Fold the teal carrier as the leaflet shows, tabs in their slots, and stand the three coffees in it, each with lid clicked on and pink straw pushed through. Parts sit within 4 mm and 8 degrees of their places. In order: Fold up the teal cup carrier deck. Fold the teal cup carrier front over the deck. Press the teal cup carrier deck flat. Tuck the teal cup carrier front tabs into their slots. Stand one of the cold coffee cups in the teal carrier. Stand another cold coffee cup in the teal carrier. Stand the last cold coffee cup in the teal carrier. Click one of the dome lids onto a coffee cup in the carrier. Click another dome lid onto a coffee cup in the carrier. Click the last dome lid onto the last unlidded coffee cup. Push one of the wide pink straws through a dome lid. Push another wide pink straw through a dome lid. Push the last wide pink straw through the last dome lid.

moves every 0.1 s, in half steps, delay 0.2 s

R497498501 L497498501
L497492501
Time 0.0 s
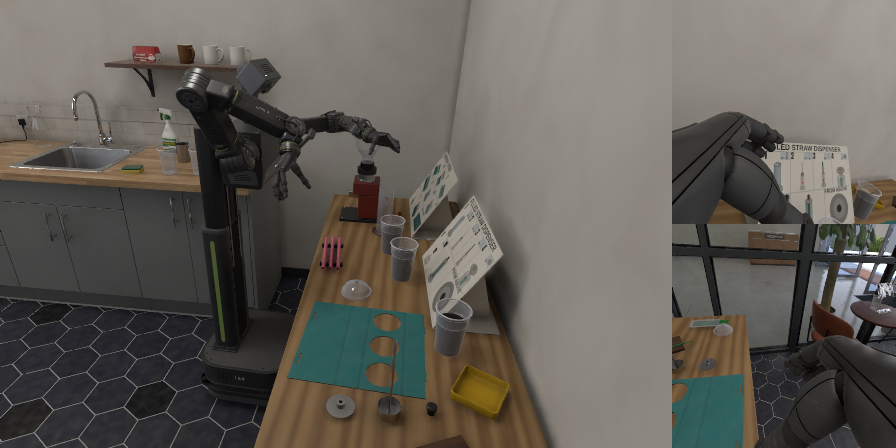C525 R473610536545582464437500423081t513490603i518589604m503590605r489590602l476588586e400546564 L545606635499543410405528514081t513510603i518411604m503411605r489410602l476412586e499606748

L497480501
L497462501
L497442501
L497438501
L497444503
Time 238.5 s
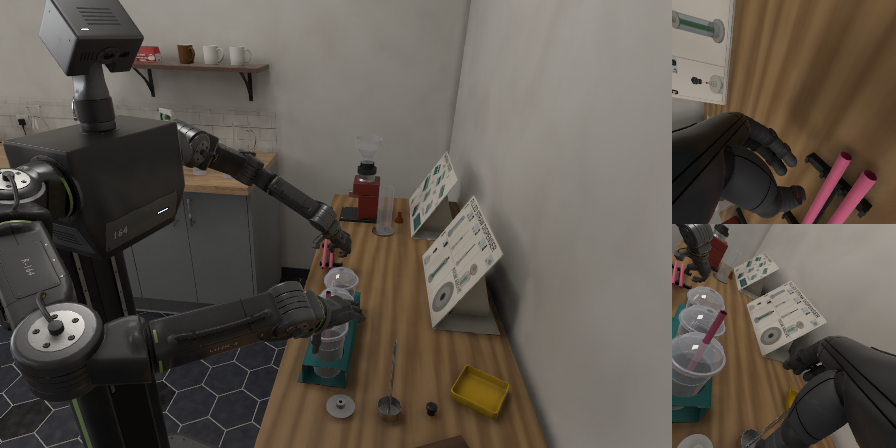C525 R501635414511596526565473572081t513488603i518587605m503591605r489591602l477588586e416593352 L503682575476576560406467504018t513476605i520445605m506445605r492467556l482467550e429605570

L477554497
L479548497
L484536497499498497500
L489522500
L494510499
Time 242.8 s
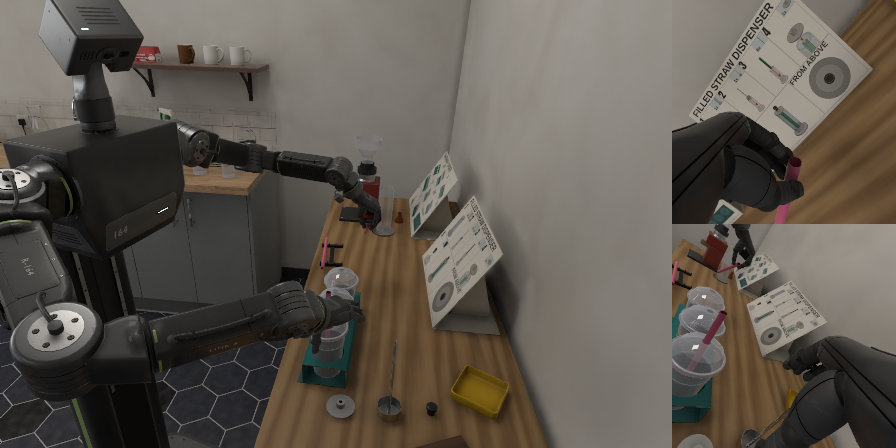C525 R501634414511596526565473572081t513488603i518587605m503591605r489591602l477588586e416593352 L527642549501599511401499510008t513471605i520451606m506450606r492466552l483467548e433597572

L490444452455514498500
L492444453455514498500
L493444451454512500500
L493444451454512500500
L493446451455512498500
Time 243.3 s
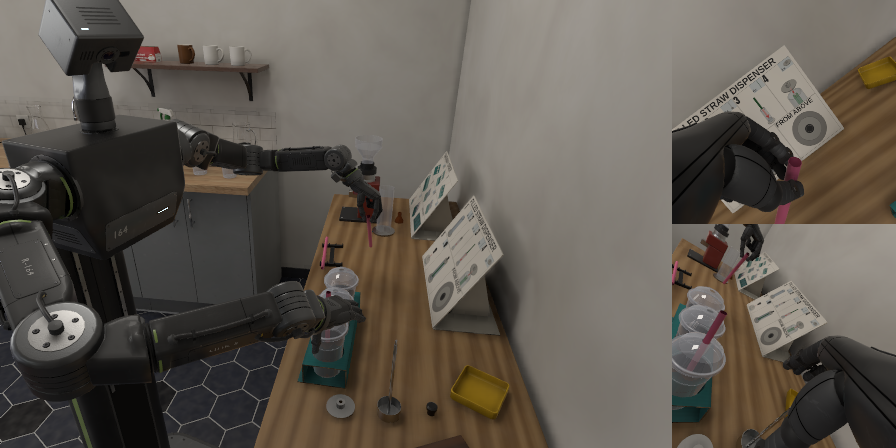C525 R501635414511596526565473572081t513488603i518587605m503591605r489591602l477588586e416593352 L526631538501598479402505519008t513471605i520451606m506450606r492466552l483467548e431600572

L493446451453512497500
L493446451453512497500
L493446451455512498500t499497499i500502499m499502499
L493446451455512498500
L494448449455514498500
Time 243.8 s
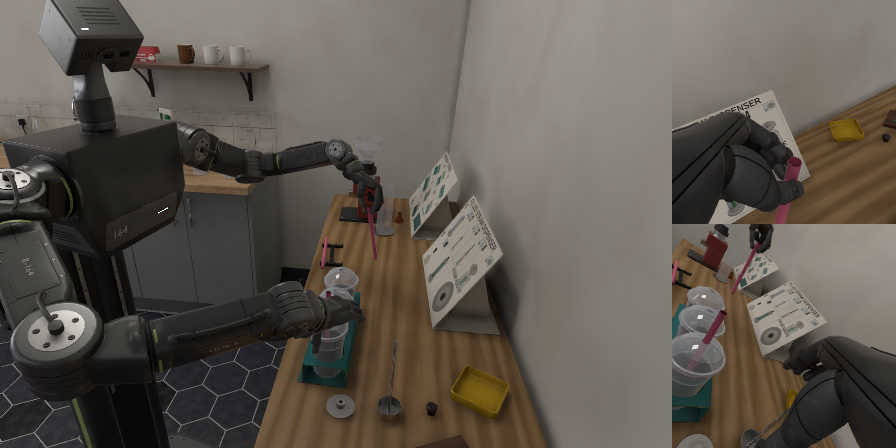C525 R501635414511596526565473572081t513488603i518587605m503591605r489591602l477588586e416593352 L525619527499586448404514524008t513471605i520451606m506450606r492466552l483467548e432605569

L492448448455514498500
L492450448457514499500
L484454447461514505500
L475462443467514511500
L460476437478518521500
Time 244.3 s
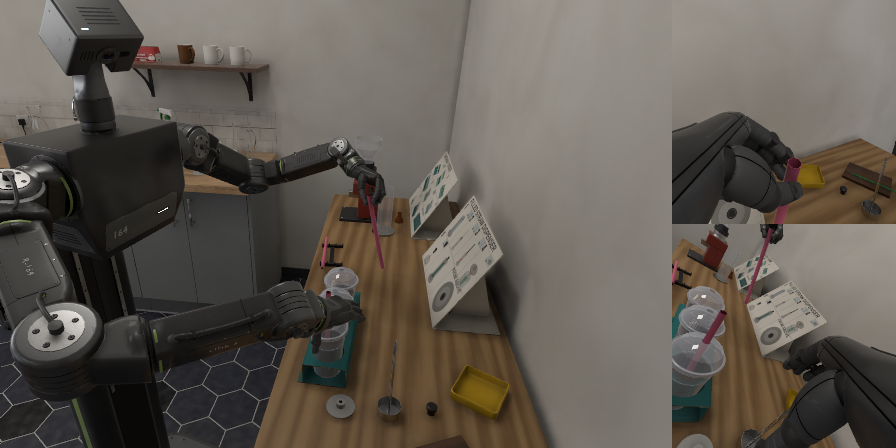C525 R501635414511596526565473572081t513488603i518587605m503591605r489591602l477588586e416593352 L524608515494565424407523527008t512471605i520451605m505450605r492466552l483467548e436611563

L448486434487520529500
L442494433496522533500
L442496437500522535500
L451498448501518529500t501497499
L462498462501514522500
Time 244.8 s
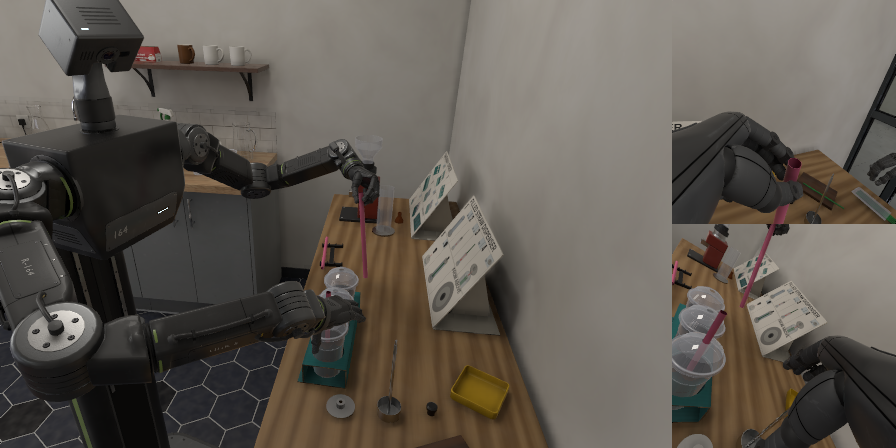C525 R501635414511596526565473572081t513488603i518587605m503591605r489591602l477588586e416593352 L516602502475550417408514536008t512471605i520451605m505450605r492466552l483467548e437612561

hold
L489498491
hold
hold
L496502500498500499500
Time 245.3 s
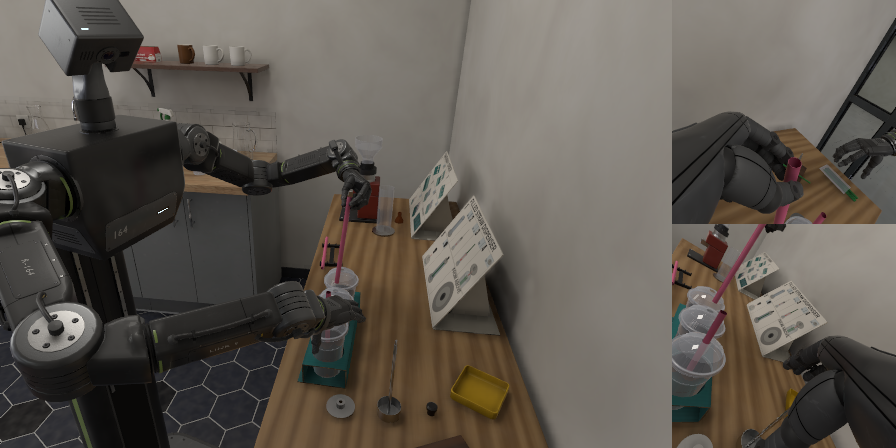C525 R501635414511596526565473572081t513488603i518587605m503591605r489591602l477588586e416593352 L509602495461545420410500544008t512471605i520451605m505450605r492466552l483467548e439610562

L497506503496500500500
L499512508490498502500
L500516511488498503500
L500520511485498504500
L500520511488500503500e491516492
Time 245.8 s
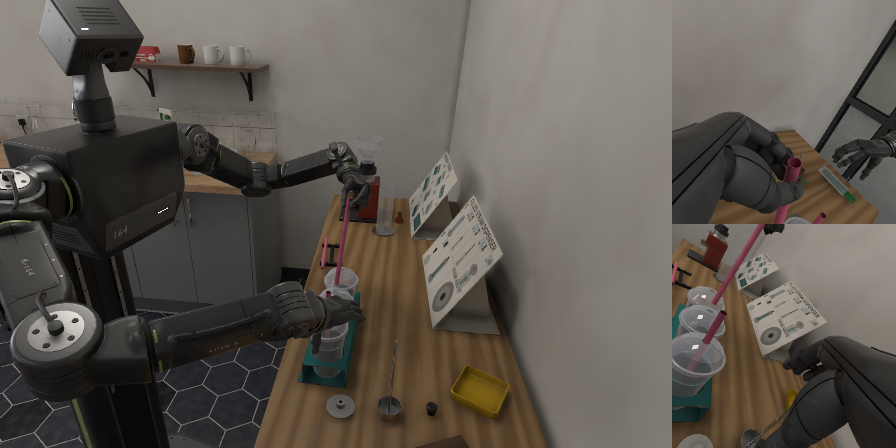C525 R501635414511596526565473572081t513488603i518587605m503591605r489591602l477588586e416593352 L509603496461543418410501544008t512471605i520451605m505450605r492466552l483467548e438612561

L499518508490500502500e495508498
L498512504493500501500e496498505
L497510501e499492508
L496508500e498488510
L497508501
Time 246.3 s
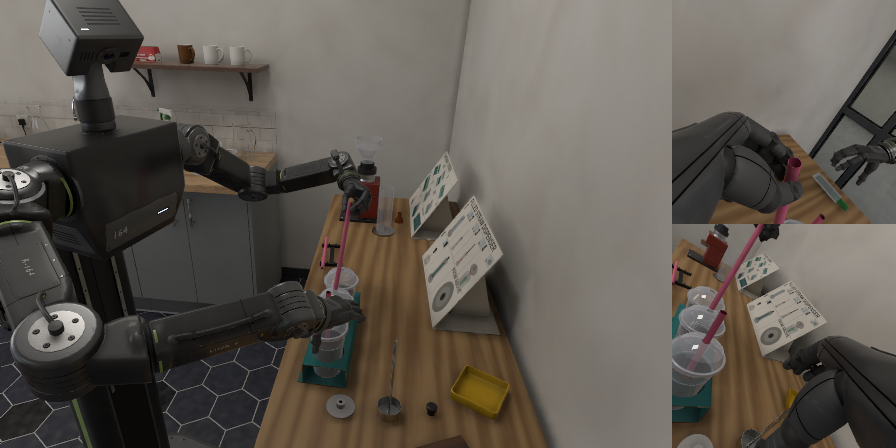C525 R501635414511596526565473572081t513488603i518587605m503591605r489591602l477588586e416593352 L510607498460535415410503543008t512471605i520451605m505450605r492466552l483467548e436615560

L497508501
L498508499
L496508498503500499500
L495506496
L492504492505500498500
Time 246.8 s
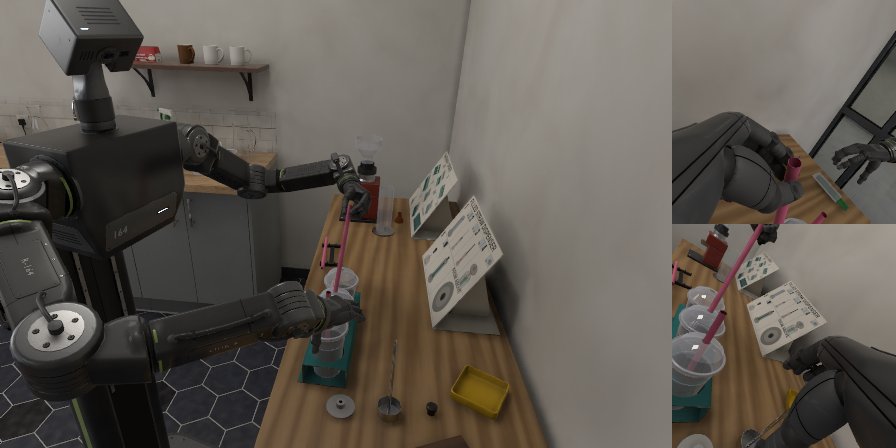C525 R501635414511596526565473572081t513488603i518587605m503591605r489591602l477588586e416593352 L510609498460534415410503543008t512471605i520451605m505450605r492466552l483467548e435613561

L490502487508500497500
L488502484509500495500
L489500484508500497500
L490500487506500496500
hold
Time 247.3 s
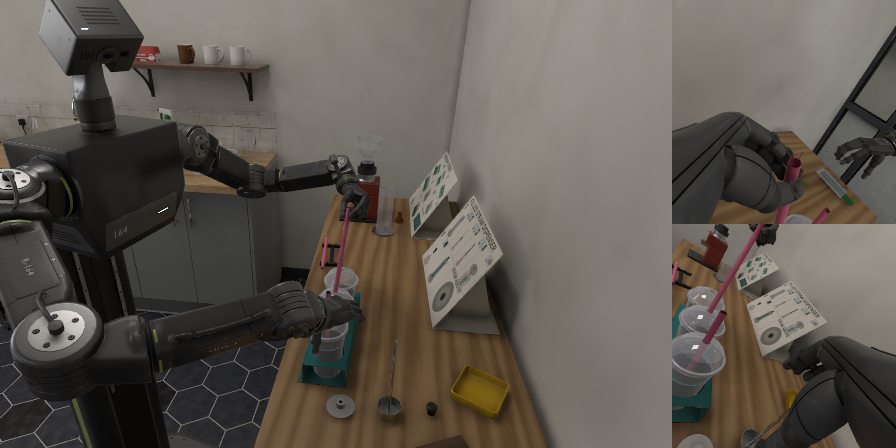C525 R501635414511596526565473572081t513488603i518587605m503591605r489591602l477588586e416593352 L509610496461539417410502543008t512471605i520451605m505450605r492466552l483467548e435613562

hold
hold
L496498498
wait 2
L495498496503500499500
L493498490505500498500
L490500483509500495500
L486500476513500495500
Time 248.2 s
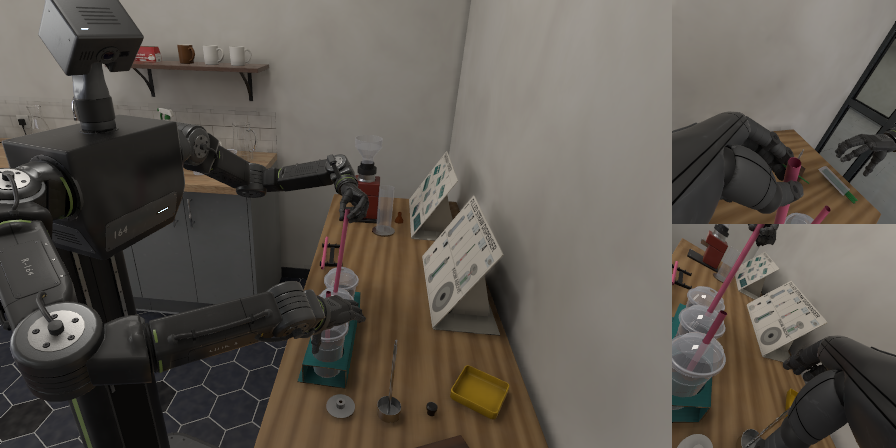C525 R501635414511596526565473572081t513488603i518587605m503591605r489591602l477588586e416593352 L508611495461541418410503543008t512471605i520451605m505450605r492466552l483467548e435613562

L483502469517500492500
L481504463519500491500
L478510460522500490500
L477514457522500490500
L478524460522500490500
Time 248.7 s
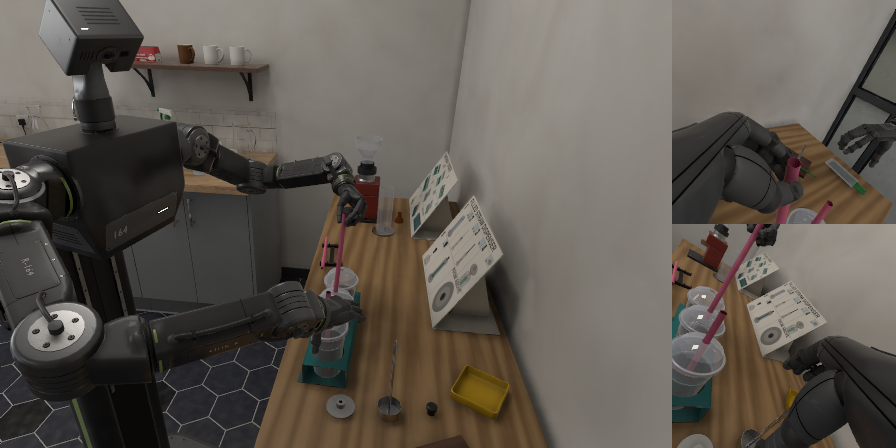C525 R501635414511596526565473572081t513488603i518587605m503591605r489591602l477588586e416593352 L506612490463551422410502544008t512471605i520451605m505450605r492466552l483467548e435610564

L480532461522500490500
L484546471518500493500
L487558479513500495500
L491570490
L495578496
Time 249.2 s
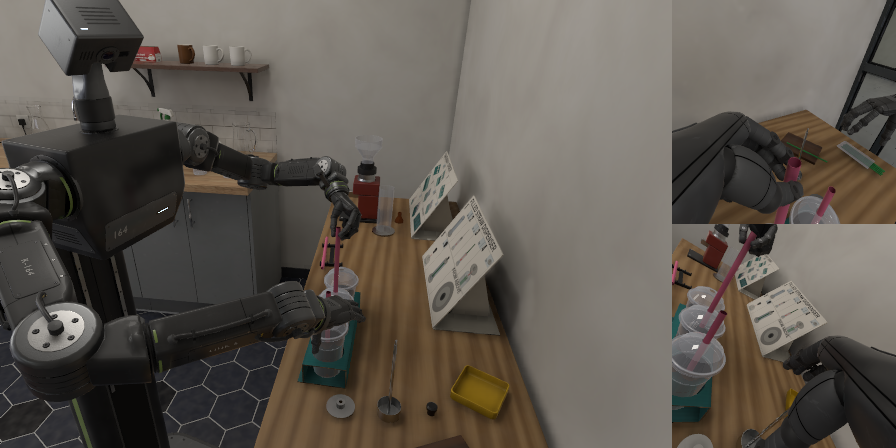C525 R501635414511596526565473572081t513488603i518587605m503591605r489591602l477588586e416593352 L503618482467565431410501544008t512471605i520451605m505450605r492466552l483467548e437608565

L496582500
L497582501
L497576501
L497566501
L496552500
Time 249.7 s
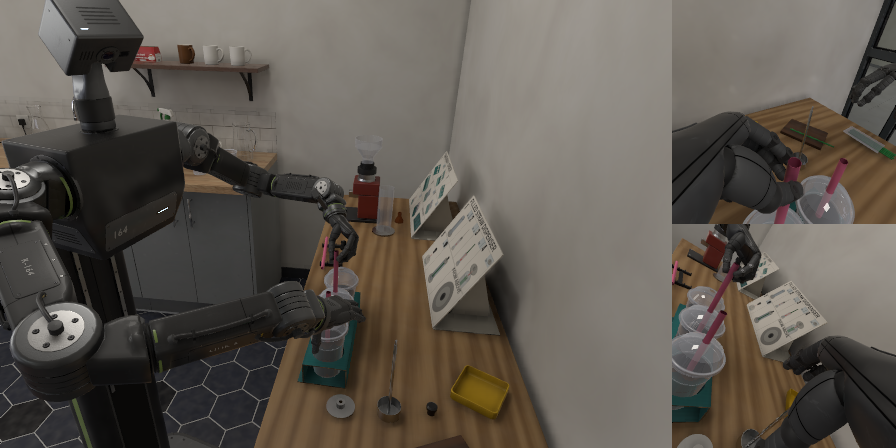C525 R501634414511596526565473572081t513488603i518587605m503591605r489591602l477588586e416593352 L502634481468567433410501544008t512471605i520451605m505450605r492466552l483467548e433614562

L496540500
L496526500
L498518499
hold
L498504499
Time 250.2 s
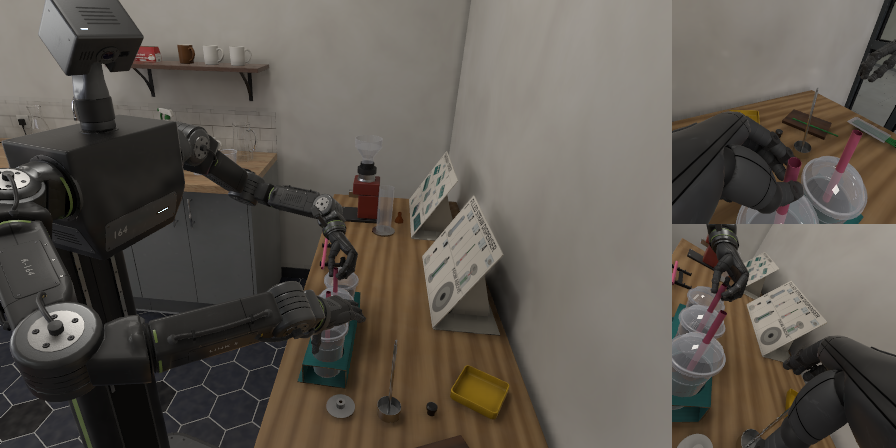C525 R501635414511596526565473572081t513488603i518587605m503591605r489591602l477588586e416593352 L502646481468567433410501544008t512471605i520451605m505450605r492466552l483467548e431618559

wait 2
Lt500498500i500501500m500501500
Lt499500500i500499500m500501500
Lt500501500m500499500
Lt500502500i500498500m500498500
Lt500502500i500497500m500497500
Lt500503500i500497500m500497500
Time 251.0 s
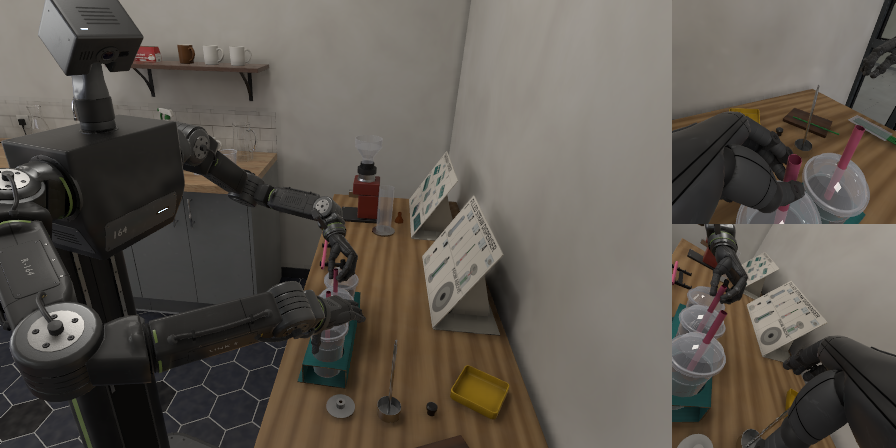C525 R501635414511596526565473572081t513488603i518587605m503591605r489591602l477588586e416593352 L502647481468567433410501544009t513472605i520451605m505450605r492466552l483467548e431619559

Lt500503500i500496500m500497500r500500501l500500501
Lr500500502
Ll500500502
hold
Lr500500501
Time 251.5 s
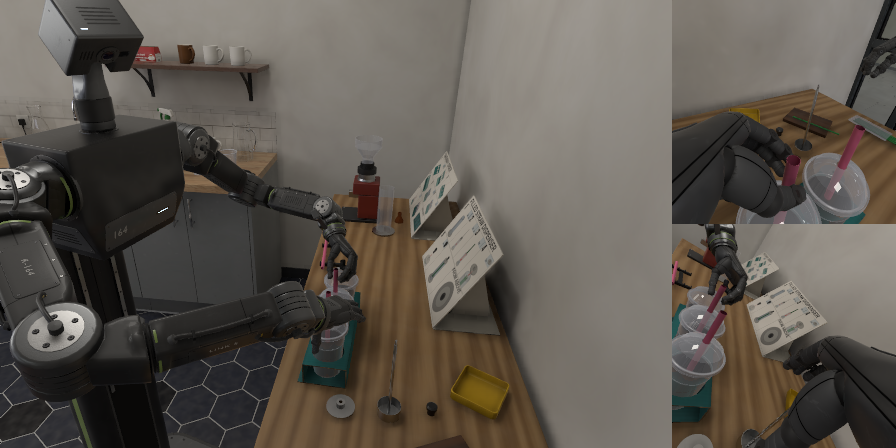C525 R501634414511596526565473572081t513488603i518587605m503591605r489591602l477588586e416593352 L502647481468567433410501544017t513476605i520446605m505446605r492466554l482467549e431619559

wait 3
L497494501
L499486506
L504472515
L508454526
L511448540505500498500
L508454556512498499500
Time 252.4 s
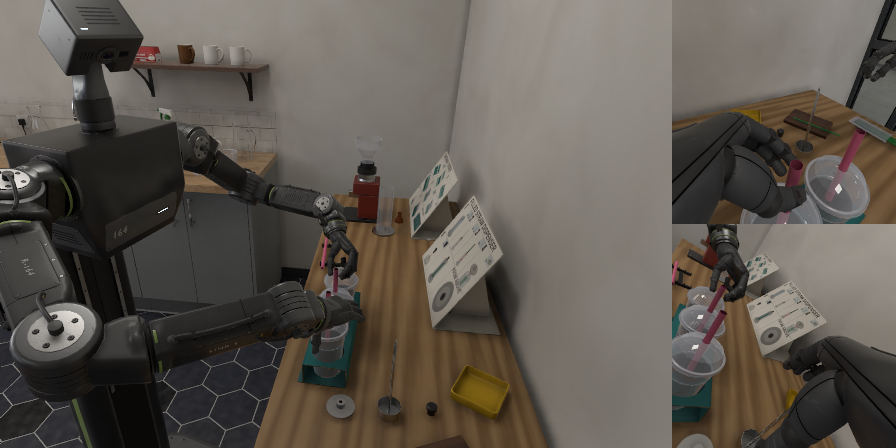C525 R501635414511596526565473572081t513488603i518587605m503591605r489591602l477588586e416593352 L503644483468567433410501544018t513476605i520445605m505446605r492466555l482467550e431618560

L504474571521496496500
L496498588530492496500
L490520598539490495500
L485532603544490493500
L485538605547490492500
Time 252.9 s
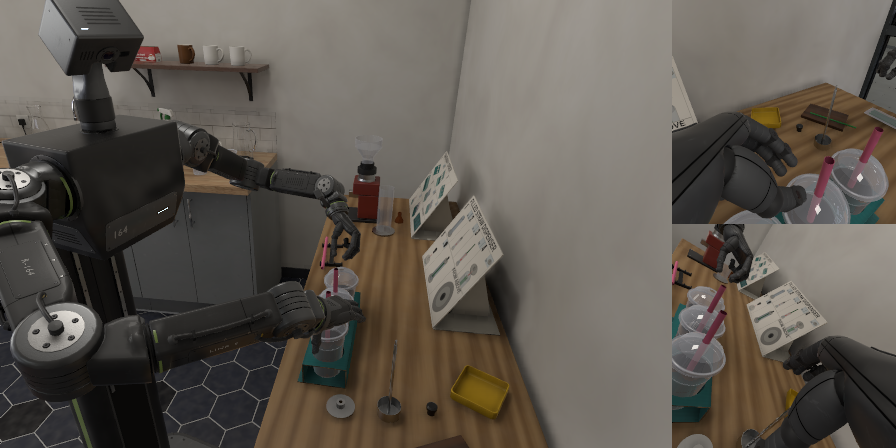C525 R501635414511596526565473572081t513488603i518587605m503591605r489591602l477588586e416593352 L505639497471576441409497541018t513476605i520445605m505446605r492466555l482467550e431609567

L485540603547490492500
L485546598547488492500
L485552594547488492500
L486558592548488490500
L485560589548488490500
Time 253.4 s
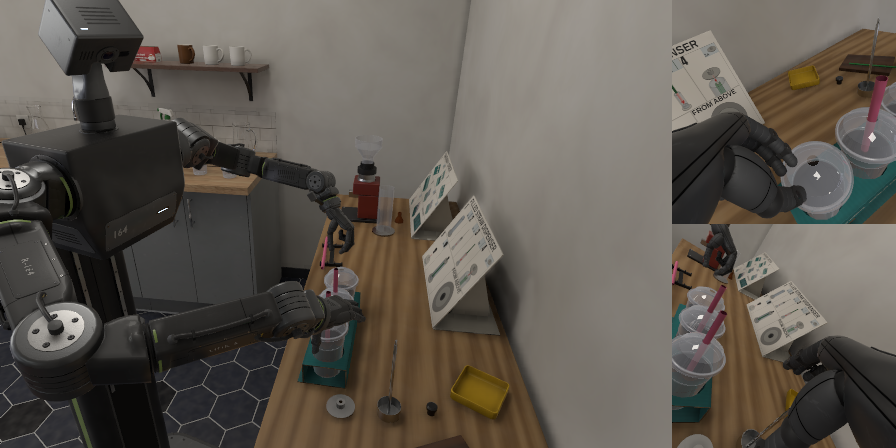C525 R501634414511596526565473572081t513488603i518587605m503591605r489591602l477588586e416593352 L502648519479592467406490531018t513476605i520445605m505446605r492466555l482467550e423601574

L485562588548488490500
L486564586548488490500
L484562585548490490500
L483560584548490490500
L481556583547492492500
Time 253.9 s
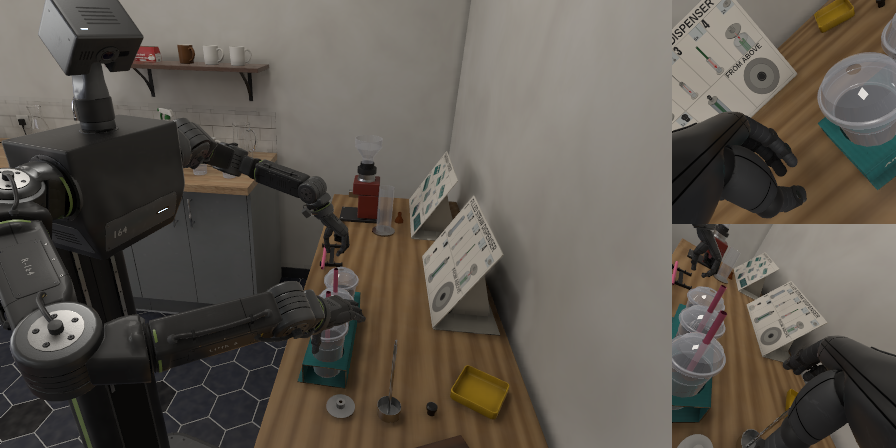C525 R501634414511596526565473572081t513488603i518587605m503591605r489591602l477588586e416593352 L500661539487599498403488519018t513476605i520445605m505446605r492466555l482467550e416600575

L479552583548494495500
L477548582550496496500e489514495
L477548582550496496500
L478548580550496496500
L479546578547496497500
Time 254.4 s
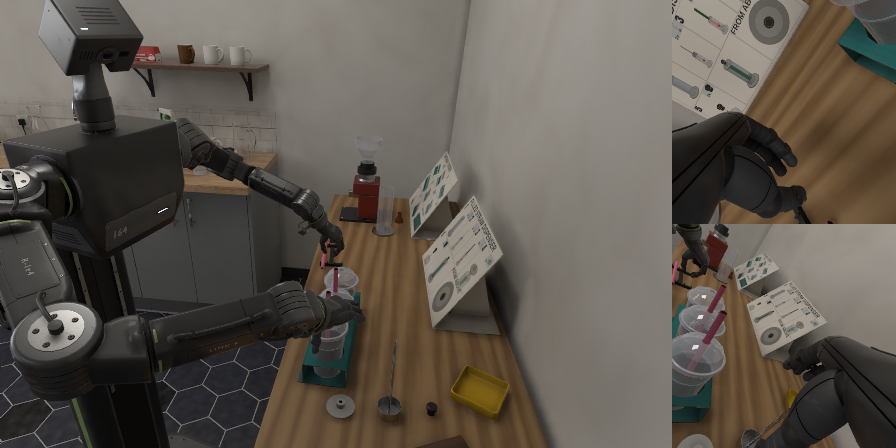C525 R501635414511596526565473572081t513488603i518587605m503591605r489591602l477588586e416593352 L497673558491595531401487510018t513476605i520445605m505446605r492466555l482467550e412603574

L482540566541498496500
L484530552532498497500
L488518532521500498500
L491510516
L494502504504500500500
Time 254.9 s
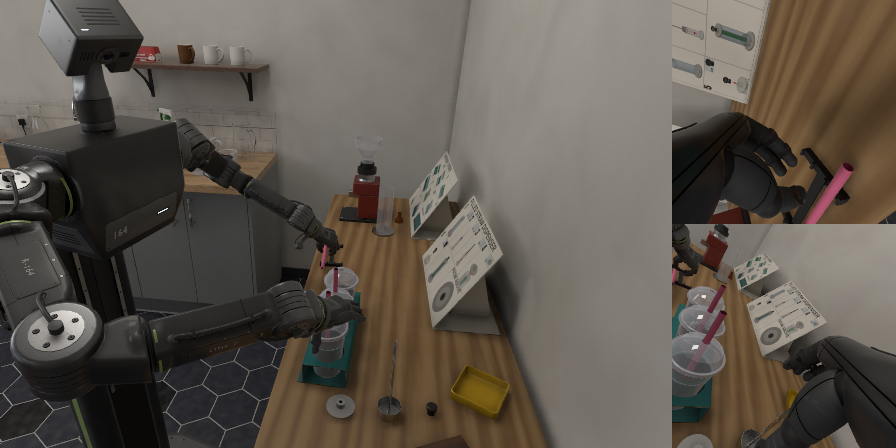C525 R501634414511596526565473572081t513488603i518587605m503591605r489591602l477588586e416593352 L494681574492582557401488504018t513476605i520445605m505446605r492466555l482467550e410608572

hold
L498498499
hold
L498500499
L496508498
L494520499
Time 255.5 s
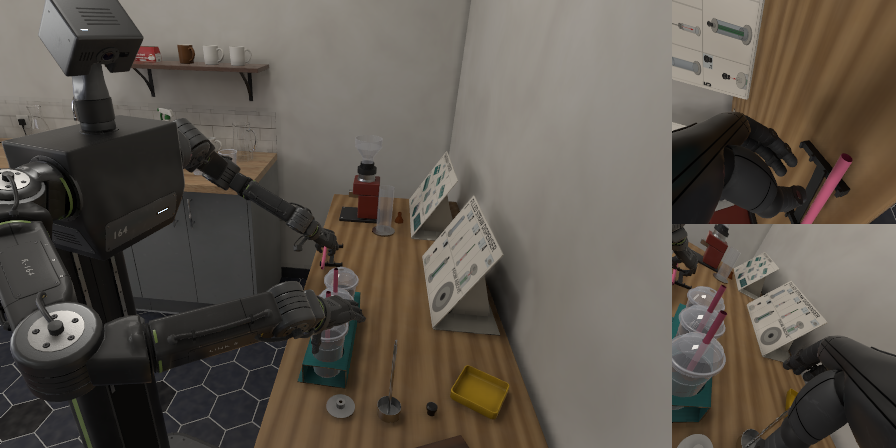C525 R501635414511596526565473572081t513488603i518587605m503591605r489591602l477588586e416593352 L493682575492580559401488504018t513476605i520445605m505446605r492466555l482467550e409609571

L492538499
L490552498501502498500
L489556500
L490552498
L492538499
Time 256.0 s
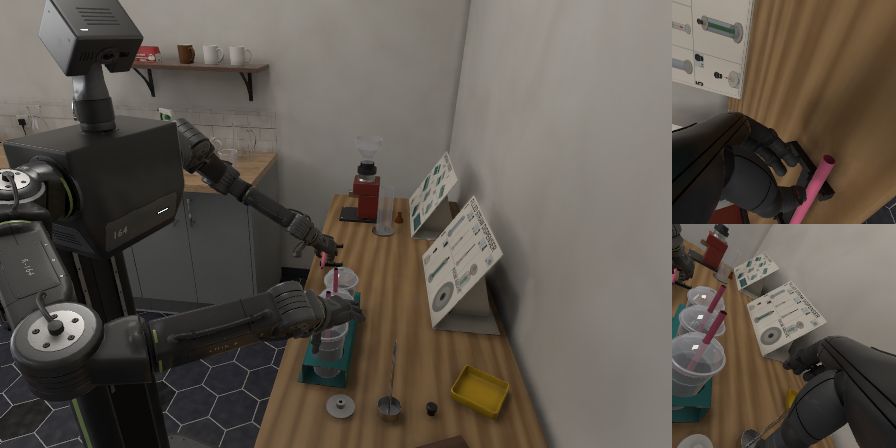C525 R501634414511596526565473572081t513488603i518587605m503591605r489591602l477588586e416593352 L493688575493580559401488504018t513476605i520445605m505446605r492466555l482467550e409613569

L494524499
L496510498
hold
hold
hold
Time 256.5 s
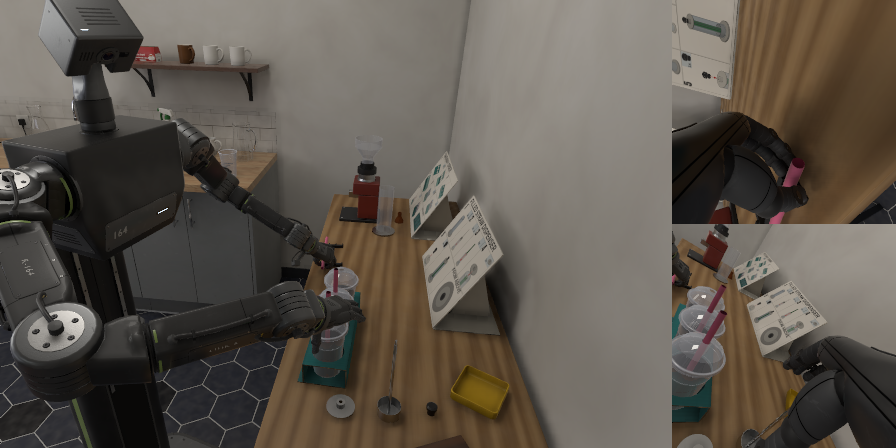C525 R501634414511596526565473572081t513488603i518587605m503591605r489591602l477588586e416593352 L492695575493580559401488505018t513476605i520445605m505446605r492466555l482467550e409617565

Lt499496500i500503500m500503500
Lt499494500i500505500m500505500
Li500506500m500505500
Lt500494500i500506500m500505500
Lt500499500i500506500m500501500
Lt500497499i500502499m500501499
Lt501495498i499501499m500502499l500500499
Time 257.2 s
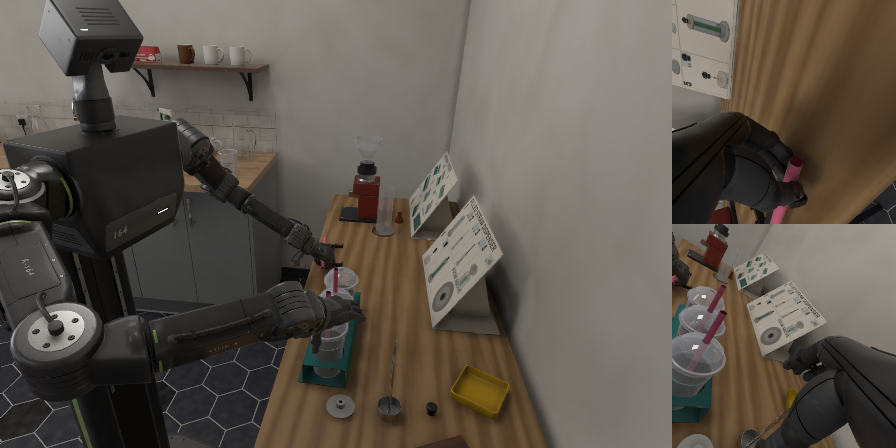C525 R501635414511596526565473572081t513488603i518587605m503591605r489591602l477588586e416593352 L492695575493580559401488505008t512471605i520451606m505450606r492466555l482467550e409618565

Lt501494498r500500499
Lr499500498l500500498
hold
hold
L498490499
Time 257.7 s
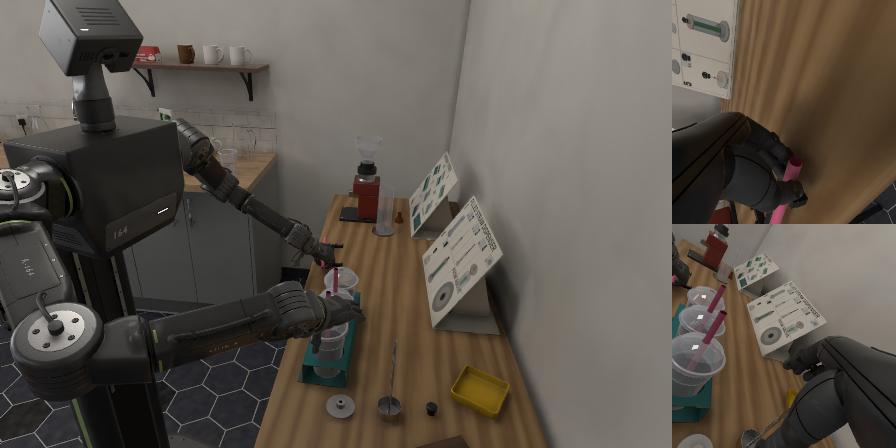C525 R501635414511596526565473572081t513488603i518587605m503591605r489591602l477588586e416593352 L492695575493580559401488504007t513471605i520451606m505450606r492466554l482467548e409618565

L498480499
L500462500
L503446499e504464526
L514426498498500499500
L524412495496500498500
L537398496491500496500
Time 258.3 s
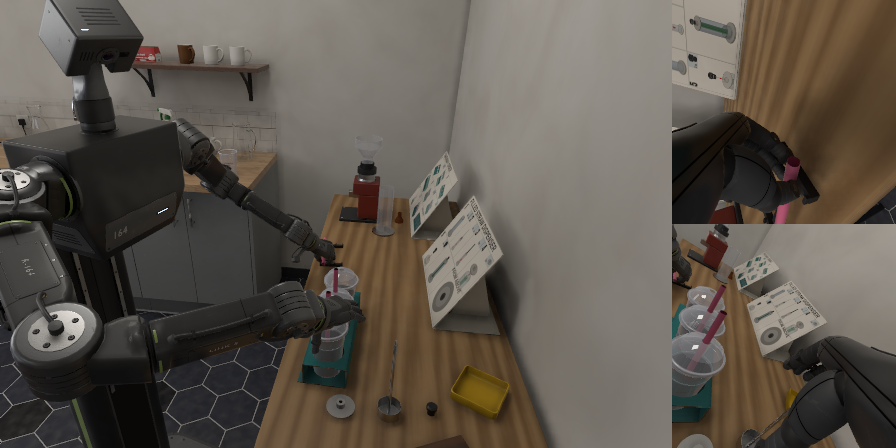C525 R501635414511596526565473572081t513488603i518587605m503591605r489591602l477588586e416593352 L492690575493580559401488505007t513470605i520451606m505450606r491466553l482467548e409615568

L545386498485500494500
L550378500479500489500t500497499i500502499r500500499
L551372503473500486500
L552368505470500484500
L550368505470498484500
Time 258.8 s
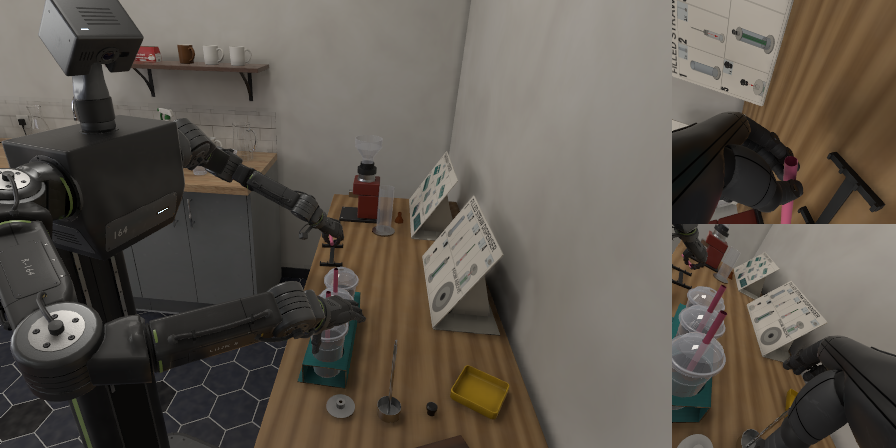C525 R501635414511596526565473572081t513488603i518587605m503591605r489591602l477588586e416593352 L500670574496585553400492505007t513470604i520451605m505450606r491466553l482467548e411603575

L544374500467498485500
L536384494466498487500
L521400483460500491500
L507414475457500494500e498490504
L496424465453502497500
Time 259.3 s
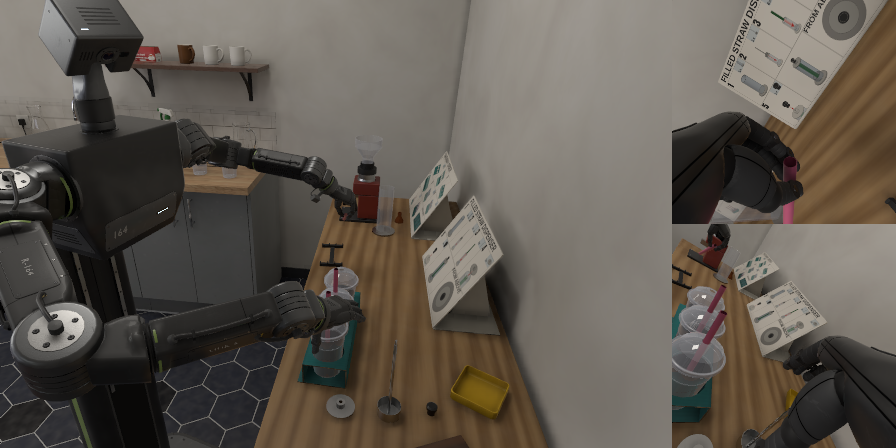C525 R501635414511596526565473572081t513488603i518587605m503591605r489591602l477588586e416593352 L511643574505595532400504505007t513471604i520452605m505450606r491466552l482467548e412595578

L490430463452502499500
L488432462452502499500
L486436461452500499500
L487436459452500499500
L487436459452502499500
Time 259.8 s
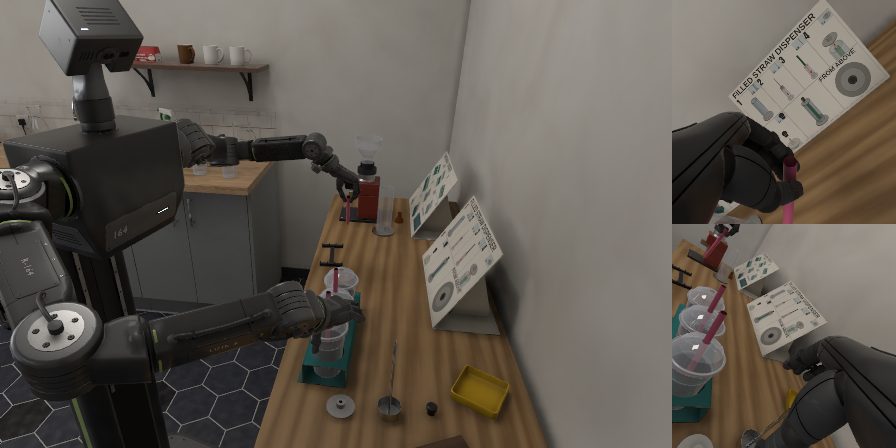C525 R501634414511596526565473572081t513488603i518587605m503591605r489591602l477588586e416593352 L511627567508600499400508504007t513471604i520452605m505450606r491466552l482467548e411595578

L487436459452502501500t499496499i500501500m500503498
L487438459450502500500
L487438459450502500500
L487438459451502498500e506508496
L488440458452502501500
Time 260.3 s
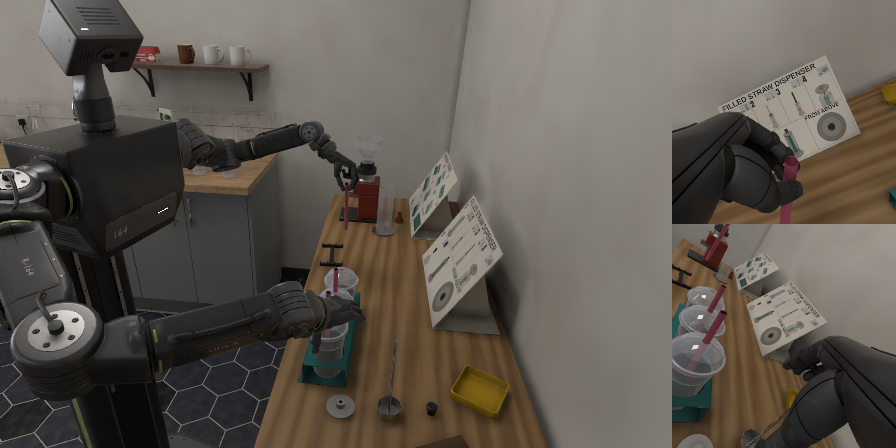C525 R501635414511596526565473572081t513488603i518587605m503591605r489591602l477588586e416593352 L509614557508593465400509501007t512471604i520452605m505450605r491466552l482467548e411598577

L490444454454504501500
L494458445455508504500
L499474434456512507500
L504492421458518510500
L506504413459522513500
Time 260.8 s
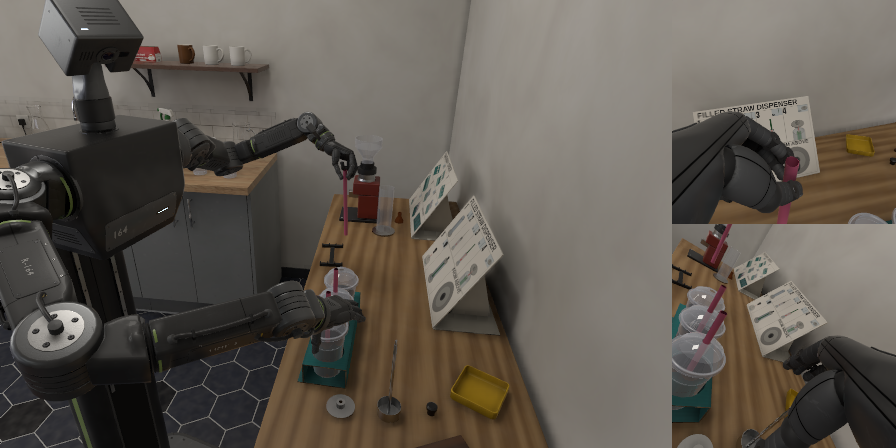C525 R501634414511596526565473572081t513488603i518587605m503591605r489591602l477588586e416593352 L508602547506576435400509500007t512471604i520452605m505450605r491466552l482467548e413600576

L509512410462524512500
L507514414464522513500
L506512431472518509500
L502508451480514506500e524500495
L499504471489508504500
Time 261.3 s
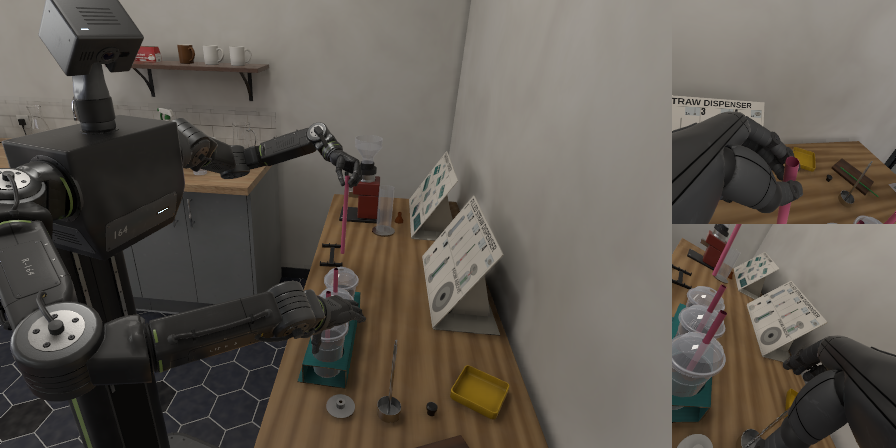C525 R501635414511596526565473572081t513488603i518587605m503591605r489591602l477588586e416593352 L509601529490554416401502514007t512471604i520452605m505450605r491466552l482467548e419602574

hold
hold
hold
Lt501496499m500502499
hold
